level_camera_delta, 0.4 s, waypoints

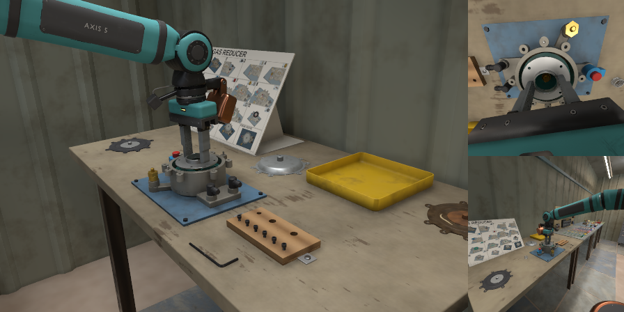R -98 298 852, 1 100 0, -70 1 71, 48. Base. Camera 383, -2 34 94, 100 5 0

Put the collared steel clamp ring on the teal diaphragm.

R499504501500500500495 B500500500
